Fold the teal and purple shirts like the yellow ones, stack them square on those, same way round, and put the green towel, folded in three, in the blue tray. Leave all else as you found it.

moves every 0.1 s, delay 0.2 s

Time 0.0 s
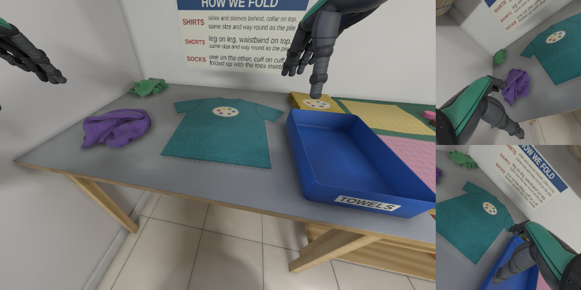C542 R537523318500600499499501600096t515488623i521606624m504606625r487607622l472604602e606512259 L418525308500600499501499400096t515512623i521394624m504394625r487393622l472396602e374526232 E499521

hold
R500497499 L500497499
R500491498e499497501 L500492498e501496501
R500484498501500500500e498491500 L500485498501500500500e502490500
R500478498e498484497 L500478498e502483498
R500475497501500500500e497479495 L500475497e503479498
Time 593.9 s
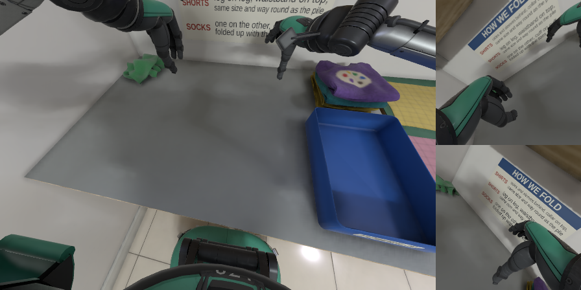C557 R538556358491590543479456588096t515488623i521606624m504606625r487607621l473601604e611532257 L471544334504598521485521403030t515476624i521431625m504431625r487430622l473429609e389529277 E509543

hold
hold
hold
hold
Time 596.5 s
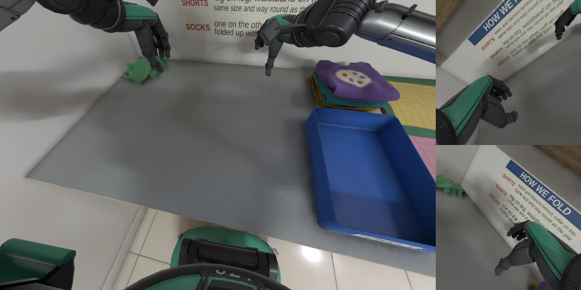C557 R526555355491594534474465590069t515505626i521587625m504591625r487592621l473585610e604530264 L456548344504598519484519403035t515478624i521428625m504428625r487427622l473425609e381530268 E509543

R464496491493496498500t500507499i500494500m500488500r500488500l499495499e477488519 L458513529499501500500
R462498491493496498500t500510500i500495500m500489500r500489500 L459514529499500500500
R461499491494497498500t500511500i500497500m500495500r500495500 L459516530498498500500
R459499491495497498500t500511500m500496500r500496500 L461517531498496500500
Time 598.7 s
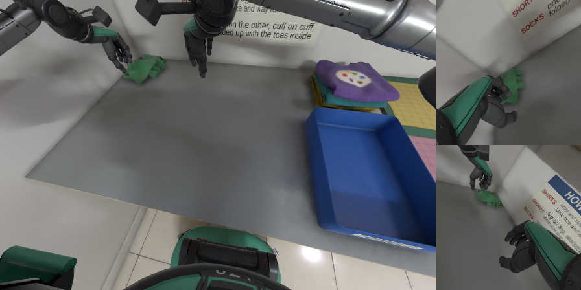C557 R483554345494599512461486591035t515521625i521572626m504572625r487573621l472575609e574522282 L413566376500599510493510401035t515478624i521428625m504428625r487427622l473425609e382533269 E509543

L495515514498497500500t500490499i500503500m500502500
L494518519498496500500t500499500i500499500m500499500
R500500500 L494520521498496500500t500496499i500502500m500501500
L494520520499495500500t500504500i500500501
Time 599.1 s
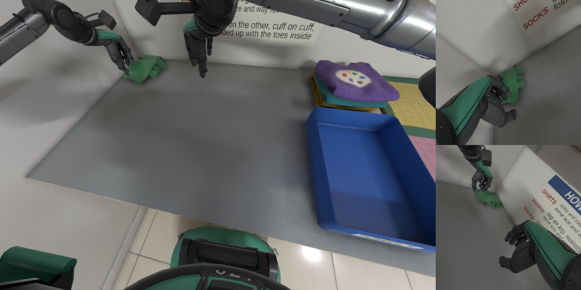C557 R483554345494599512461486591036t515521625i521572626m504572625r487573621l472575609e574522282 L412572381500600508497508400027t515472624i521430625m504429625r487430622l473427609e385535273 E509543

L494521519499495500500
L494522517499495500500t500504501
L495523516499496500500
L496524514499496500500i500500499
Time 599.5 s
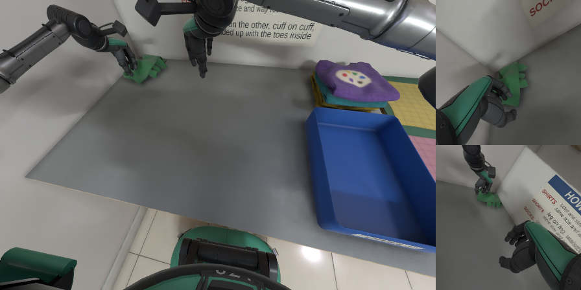C557 R483554345494599513461486591036t515521625i521572626m504572625r487573621l472575609e574522282 L409580389500600506504506400030t515475624i521430626m504430625r487430622l473427609e391538279 E509543

L497526511500497500500
L498526506500497501500
L499523503
L500516501
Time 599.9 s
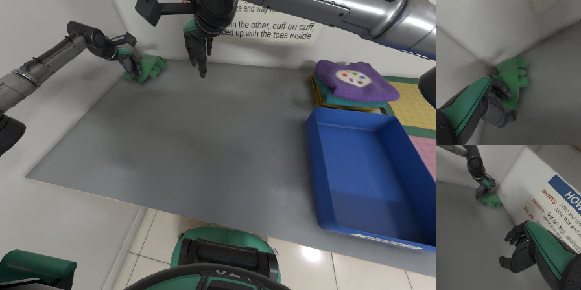C557 R483554345494599512461486591036t515521625i521572626m504572625r487573621l472575609e574522282 L407591393500600505508505400031t515476624i521430625m504430625r487430622l473427609e396542283 E509543

L500509500
L500505499m500500501
Lr500499500
Li500500501
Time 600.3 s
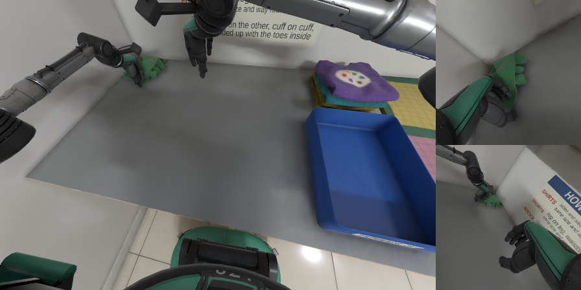C557 R483554345494599513461486591036t515521625i521572626m504572625r487573621l472575609e573522282 L407594394499600506509506401031t515476624i521431625m504431625r487430622l473427609e397543284 E509543

hold
Lt500495500i500504500m500505500r500505500l500505500
Li500506500
Lt500495500m500505500r500505500l500505500
Lt500495500i500505500m500505500r500505500l500505500
Lt500495500i500506500m500505500r500505500
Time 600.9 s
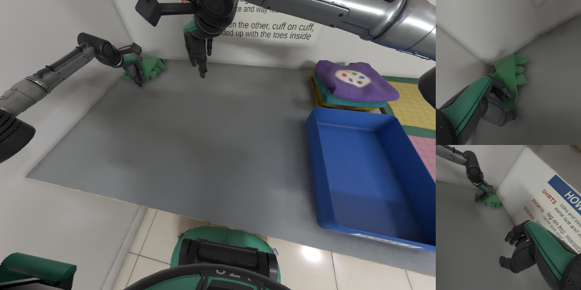C557 R483554345494599513461486591036t515521625i521572626m504572625r487573621l472575609e573523282 L407594394499600506509506401023t515473625i521435626m504435625r487435622l473432609e397543284 E509543

Lt500495500i500506500m500505500r500505500l500505500
Lt500494499i500506499m500505500r500505500l500504500
Lt500494499i500507499m500505500r500505500l500504500
Lt500495500i500507500r500505500l500504500
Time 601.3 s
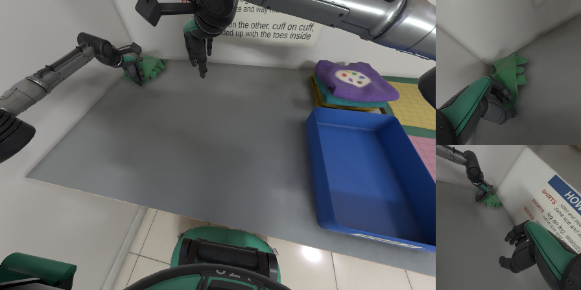C557 R483554345494599513461486591036t515521625i521572626m504572625r487573621l472575609e573522282 L407594394499600506509506401013t515469625i521440626m504441625r487441622l473438609e397543284 E509543

Lt500496500i500505500m500504500r500505500l500504500
Lt500496500i500506499m500504500r500505500l500504500
Lt500495500i500501499m500504500r500506500l500504500
Lt500495500m500504500r500506500l500504500
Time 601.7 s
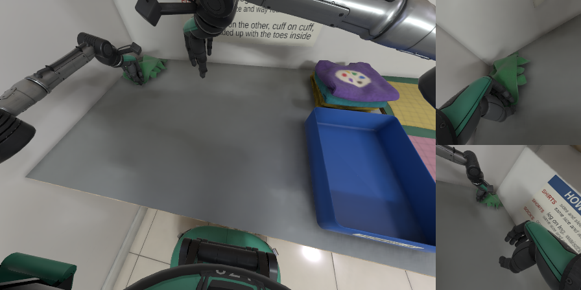C557 R483554345494599513461486591036t515521625i521572626m504572625r487573621l472575609e573522282 L407594394499600506509506401003t515464624i521445626m504446625r487447622l473442609e397543284 E509543

Lt500494500m500504501l500505500
Lt500493500m500505501l500505500
Lt500492499m500505500l500505500
Lt500492499m500501500
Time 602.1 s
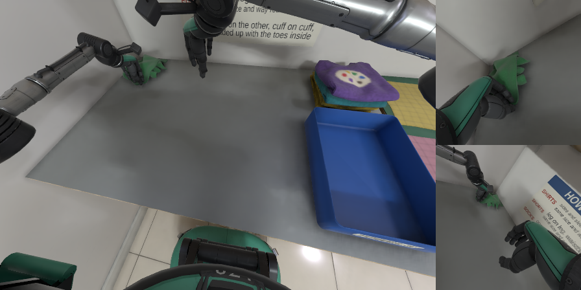C557 R483554345494599513461486591036t515521625i521572626m504572625r487573621l472575609e573522282 L407594394499600506509506401000t515461626i521445626m504449626r487452622l473448609e397543284 E509543

Lt501484494i499508498m500504498
Lt503472488i499516495m501509496
Lt504463481i498521491m501511494
Lt504469484m501510495
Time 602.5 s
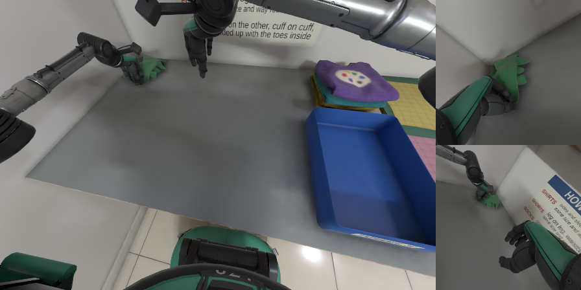C557 R483554345494599513461486591036t515521625i521572626m504572625r487573621l472575609e573522282 L407594394499600506509506401000t515453624i521446626m504452625r487453622l473451609e397543284 E509543

hold
Lt504474486i495515493
hold
hold
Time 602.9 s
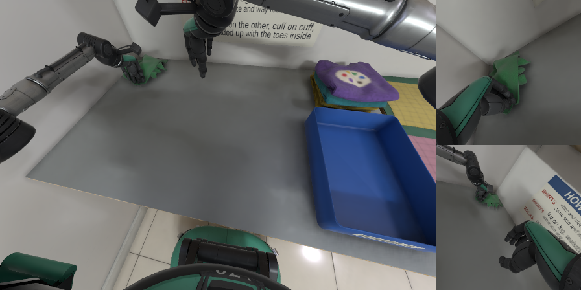C557 R483554345494599513461486591036t515521625i521572626m504572625r487573621l472575609e573522282 L407594394499600506509506401000t516446622i525450625m505453625r487453622l473451609e397543284 E509543

hold
R503500499 L501496497500501500500
R508500497 L503486494501502500500e490492494
R515500494 L505473489501503500500
R520500491 L507464484502505500500
R522499489 L511463478502506499500
R523500489 L515468472502507499500t503477487
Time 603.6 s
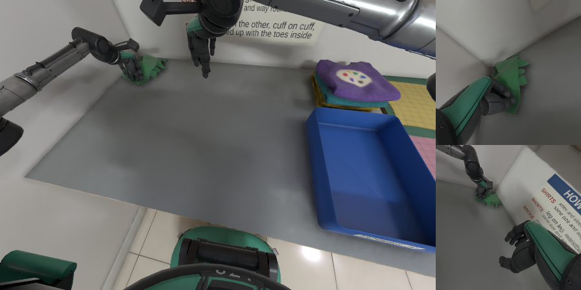C557 R487554343494599513461486591036t515521625i521572626m504572625r487573621l472575609e579523280 L409587390499600507506507400000t516446622i525450625m505453625r487453622l473451609e392539279 E509543

R523500489e523499489 L519473468501507500500
R524500489e523498488 L521475466501507500500t500505500i496502499m499498499r500496500l500496500
R523499489 L522476466501508500500
R522500489500500500500 L522478466501509499500t500501499i496504498m499499499
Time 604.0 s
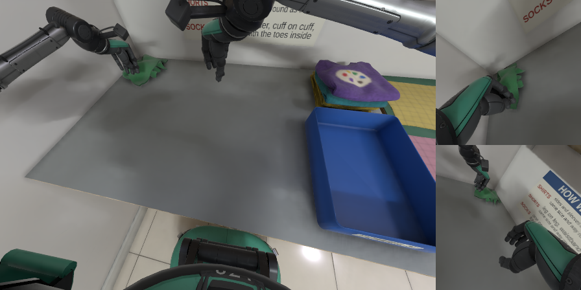C557 R497554339494599513461486591036t515521625i521572626m504572625r487573621l472575609e588523276 L415575380500600510497510401000t516446622i525450625m505453625r487453622l473451609e384536271 E509543

R522500490 L522480466501510499500t503488494i497512495m500503498r500499500
R522500491 L522481465501510499500t502493497i499509497m500501500
R521500491 L523482465501510500500t501503500i500504499m500499501
R520500492 L523482466501510500500t500508501i500501500m500498501
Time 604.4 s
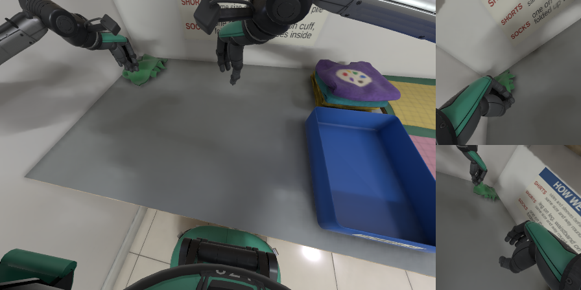C557 R506554334494599513461486591036t515521625i521572626m504572625r487573621l472575609e596524270 L424566366502599512485512402000t514447621i522448625m504452624r487449622l473447609e378533262 E509543

R517500493 L519486472500508499500t499508501i500500501
R512500495 L514489479500506499500t499506501
R506500497 L508494489m499497502
R502500499 Lt498505501
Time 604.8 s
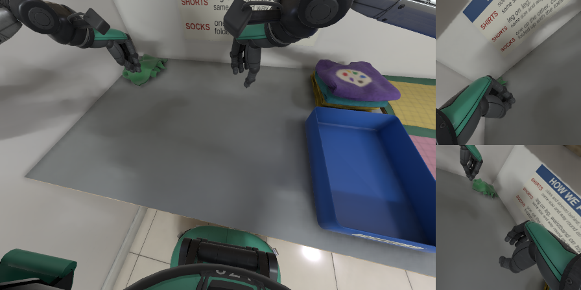C557 R513554331494599513461486591036t515521625i521572626m504572625r487573621l472575609e602525266 L432560354503599514473514405000t514450620i523448626m504453624r487449622l473447609e375530256 E509543

Lt498506501i500499500
Lm499496502
Li501498500
R496500501 L497501503500499500500t497508501i501496501m499493503r500498500l499498501
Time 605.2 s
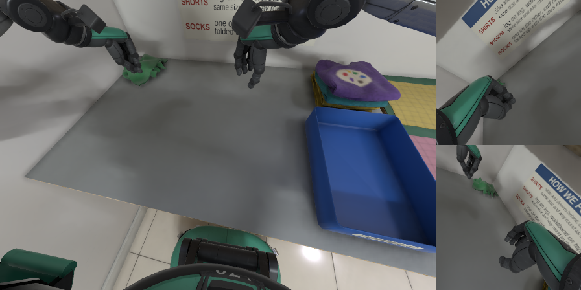C557 R514554331494599513461486591036t515521625i521572626m504572625r487573621l472575609e603525265 L434559352504599514472514405000t514451620i523448626m503454624r487449622l473447609e375530256 E509543

R490500504 L492503510499497500500t497519503i502489503m498484504r500488501l499491501
R481500507e484495513 L485507521499495500500t497530503i502479503m498474504r500478500l499479501
R472500510e477494518 L479510531498492500500t499528501i501478501m500481500r500482500l499479500
R465499513e471495521 L475513535498490501500t501518501i498489499m501486499l501485499e510503520
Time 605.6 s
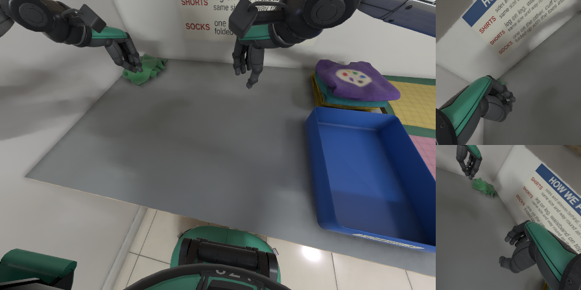C557 R511554332494599513461486591036t515521625i521572626m504572625r487573621l472575609e599525268 L432559355504599513474513404006t512463621i525440628m502443627r487442622l472442610e376531258 E509543

R463500514e468497521 L474514536498489501500t501507500i498493498m501493498r500495500l501492499
R462499516 L474516535498488501500t502501501i497498498m501495499r500495500
R460499518 L474521533497488500500
R463500518 L477523528497489500500m501499500
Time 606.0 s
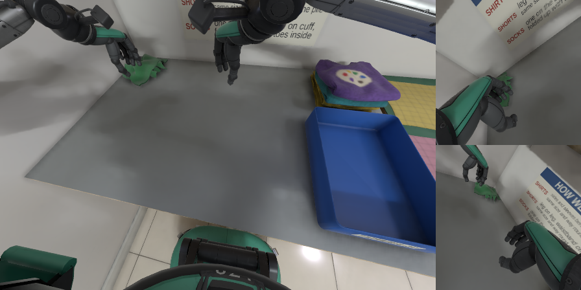C557 R498554337495599512461486591036t515521625i521572626m504572625r487573621l472575609e587523276 L422565369502600510487510401046t513485623i524423627m502425626r487427622l472422610e381533267 E509543

R470500516 L482519522498491501500t501499501
R481500510 L489512513499494501500
R492499504 L495504505i499501500
L499500501500499500500t501499501i499501499
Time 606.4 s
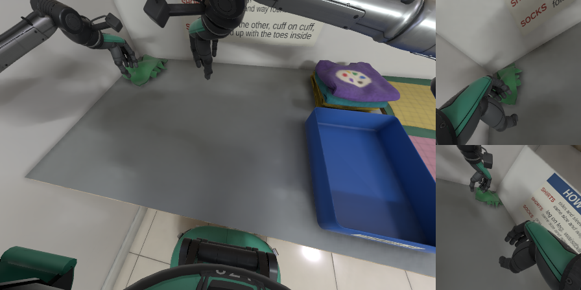C557 R484554344495599512461487591036t515521625i521572626m504572625r487573621l472575609e574523282 L414573379500600505501505400046t514484624i522423626m503423626r487424622l472421610e385535273 E509543

Lm501501499
hold
L499500500t500497500i500503500m500503500r500502500l500502500
L498502503500499500500t500496500m500501500
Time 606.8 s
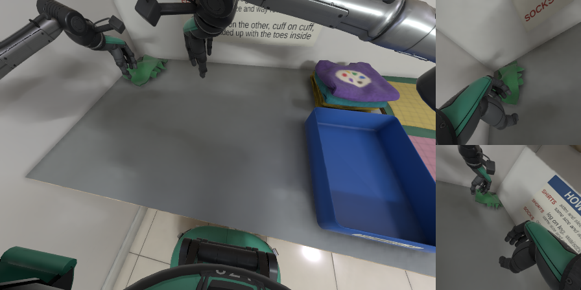C557 R483554345494599513461486591036t515521625i521572626m504572625r487573621l472575609e574523282 L413574380500600505502505400044t515483625i521424626m504424625r487424622l472421610e386535274 E509543

L496506508500497500500t500498500i500502500m500502500l500501500
L494511514500495500500l500501500
L491514518500494500500
L491515520500494500500
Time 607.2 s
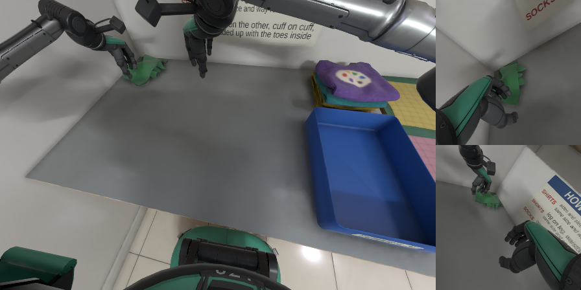C557 R483554345494599513461486591036t515521625i521572626m504572625r487573621l472575609e574523282 L412576382500600505505505400039t515480625i521426626m504426625r487425622l472423609e387536276 E509543

L492516519501494500500
L494517517501494501500
L495520515500494501500
L497522512500495500500
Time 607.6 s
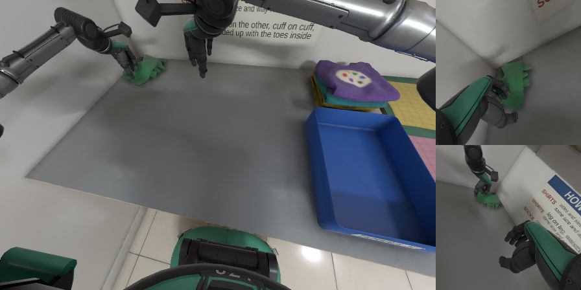C557 R483554345494599513461486591036t515521625i521572626m504572625r487573621l472575609e574523282 L408582390500600505513505401039t515480625i521426626m504426625r487425622l472424609e393539281 E509543

L498524508501496500500
L499520503
L500515501
L500508500
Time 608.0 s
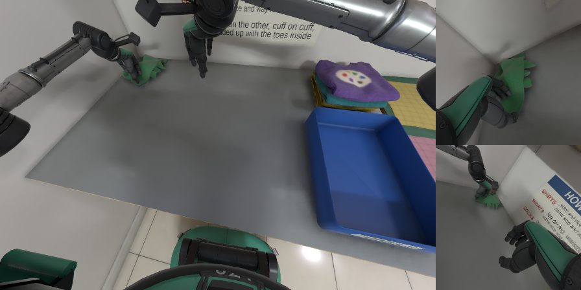C557 R483554345494599513461486591036t515521625i521572626m504572625r487573621l472575609e574523282 L407591394499600505519505402039t515480625i521426626m504426625r487425622l472424609e397542284 E509543

hold
hold
Lr500500499
Li499500500m500499501
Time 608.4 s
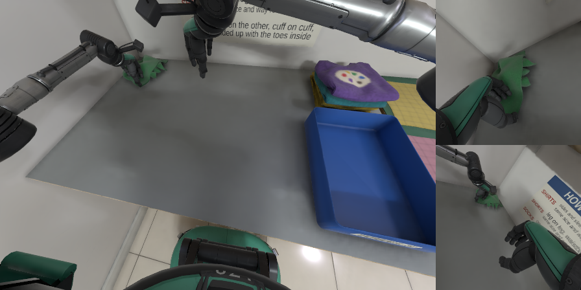C557 R483554345494599513461486591036t515521625i521572626m504572625r487573621l472575609e574523282 L407593395499600507519507402039t515480625i521426625m504427625r487426622l472424609e397543284 E509543

Lt500495500i500505500m500504501r500505500l500504500
Lr500504500
Lt500494500i500505500m500505500r500504500l500504500
Lt500495500i500505500m500506500r500505500l500505500
Lt500495500i500505500
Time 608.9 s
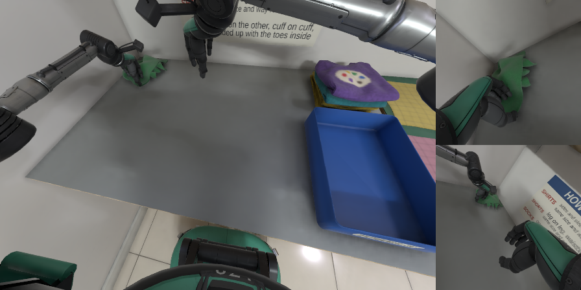C557 R483554345494599513461486591036t515521625i521572626m504572625r487573621l472575609e574523282 L407593395499600507519507402031t515476625i521430625m504429626r487430621l473427609e397543284 E509543

Lt500495500i500505500m500506500r500504500l500505500
Lt500495500i500506500m500506500r500505500l500505500
Lt500495500i500506500m500506500r500505500l500506500
Lt500495500i500506500m500506500r500505500l500506500
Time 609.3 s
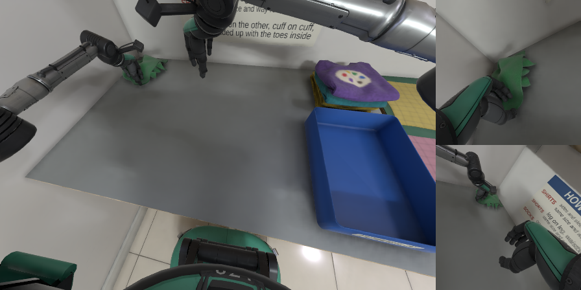C557 R483554345494599513461486591036t515521625i521572626m504572625r487573621l472575609e574523282 L407593395499600506519507402020t515470625i521436626m504435626r487435621l472433610e397543284 E509543

Lt500495500i500506500m500506500r500505500l500506500
Lt500495500i500507500m500506500r500505500l500506500
Lt500494499i500507499m500506499r500505500l500506500
L499503499499500500500t500494499i500508499m500506499r500505500l500506500
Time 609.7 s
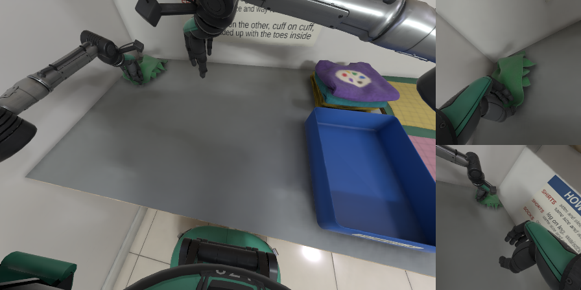C557 R483554345494599513461486591036t515521625i521572626m504572625r487573621l472575609e574523282 L407593394499600506519506402008t515465625i521442626m504442626r487442622l472441610e398543284 E509543

Lt500494500i500507499m500506500r500505500l500506500
Li500506499r500505500l500506500
Lt500494500i499507498m500505500r500505500
Lt500493499m500506499r500505500l500503499
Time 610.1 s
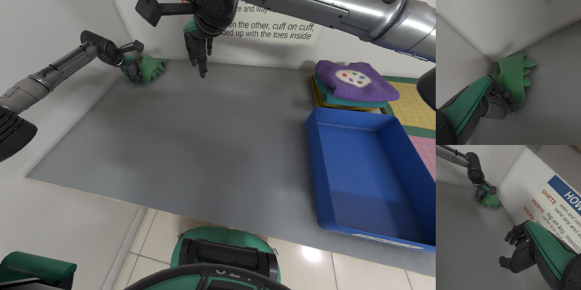C557 R483554345494599513461486591036t515521625i521572626m504572625r487573621l472575609e574523282 L407593394499600506519506402000t515461625i522447626m504448626r487448622l472448610e398543284 E509543

Lt500491497m500503498
Lt502479492i499511496m500505497
Lt504468485i498516493m501508496
Lt505467482i497519491m501509495
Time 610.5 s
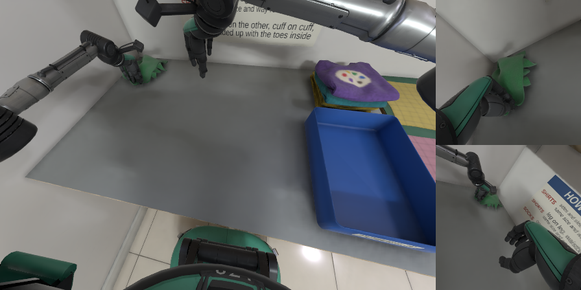C557 R483554345494599513461486591036t515521625i521572626m504572625r487573621l472575609e574523282 L407593394499600506519506402000t515457625i521450626m504451625r487452622l472451609e398543284 E509543

Lt505468484m501508496
hold
Lt505472485
hold
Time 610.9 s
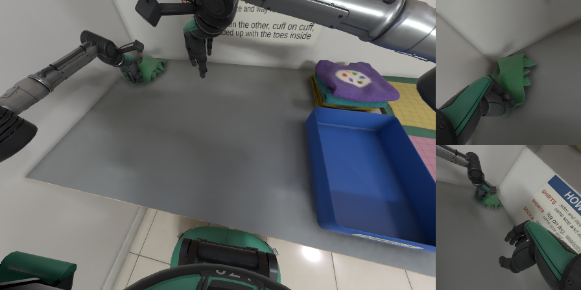C557 R483554345494599513461486591036t515521625i521572626m504572625r487573621l472575609e574523282 L407594394499600506519506402000t514452623i523451625m504452625r487453622l472451609e398543284 E509543

hold
L500497498
L500492498
L500485498
L501480498t505472485
L501481497
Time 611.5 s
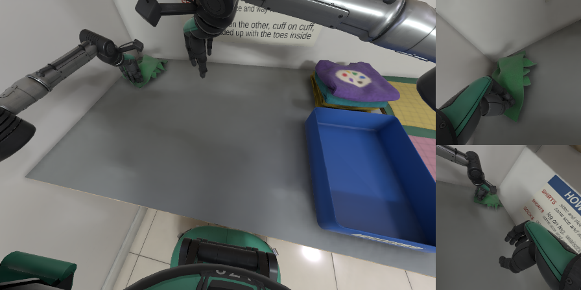C557 R483554345494599513461486591036t515521625i521572626m504572625r487573621l472575609e574523282 L407592394499600505519505402000t514451623i523451625m504452625r487453622l472451609e397542284 E509543

L500486497
L500493499t501505501i498499500m500498500r500497500l500497500
L500497500l500496500
hold
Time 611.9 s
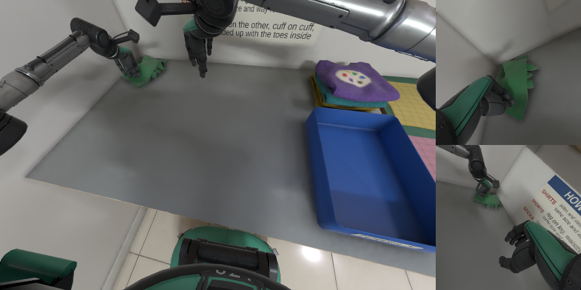C557 R483554345494599513461486591036t515521625i521572626m504572625r487573621l472575609e574523282 L407585393499600505519505402000t514451623i523450626m504452625r487453622l472451609e396540283 E509543

Lt501492496i499507497m500501499
Lt501493497i500506498m500501500
Lt501499499i500503499m500499500
hold
Lm500499500
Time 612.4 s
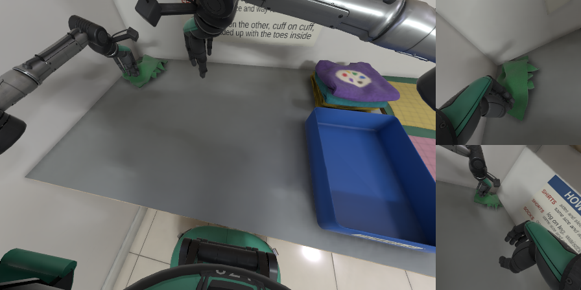C557 R483554345494599513461486591036t515521625i521572626m504572625r487573621l472575609e574523282 L407585393499600505519505402000t514455623i522448626m504450624r487450622l472447609e396540283 E509543

Lt500499499
L500502499499500500500i500503499
L500508499498501500500
L500516499497503499500m499499501
L500523498496506499500e503503502
L501521493497507500500
L504511485499506500500i500502499
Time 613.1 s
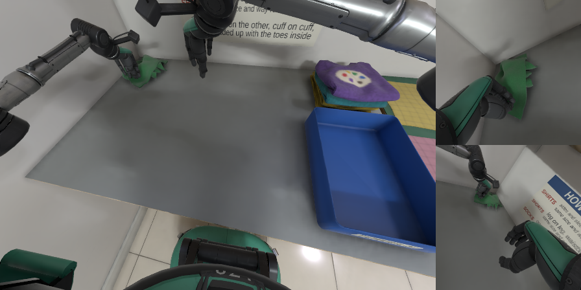C557 R483554345494599513461486591036t515521625i521572626m504572625r487573621l472575609e574523282 L407589393500600502517502401000t514455623i522448626m503450625r487450622l472447609e397541284 E509543

L507503476500505500500t501492498i499507498m501503499r500503500l500504500
L509501469499505500500t503480493i498514495m501506498
L510501468499504500500t504470486i497520491m501509496
L510501469499503499500i496519491
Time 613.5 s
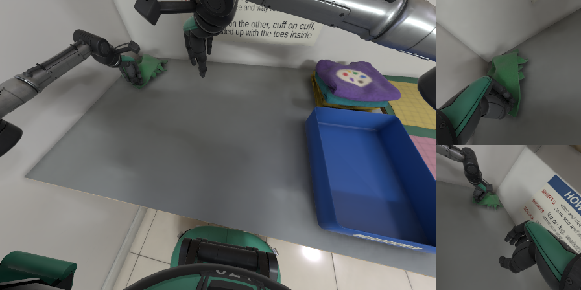C557 R483554345494599513461486591036t515521625i521572626m504572625r487573621l472575609e574523282 L409593386499600501508501400000t514455623i523449626m503450625r487451622l472449609e390541278 E509543

L510501471500503499500t505474486m502509495
L510501471
L509501474499502500500t507474487i498518492
L507501479
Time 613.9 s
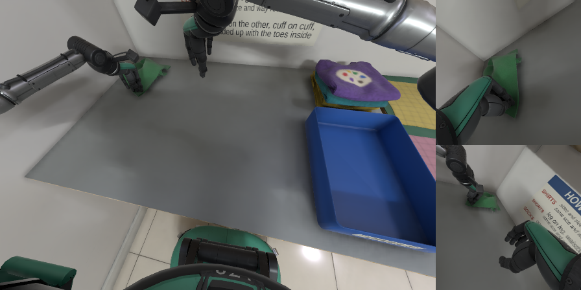C557 R483554345494599513461486591036t515521625i521572626m504572625r487573621l472575609e574523282 L413593374500600501504501400000t512449622i520452625m502450625r487453622l472451609e383540269 E509543

L504501487499501500500
L502501494m503510495
hold
hold
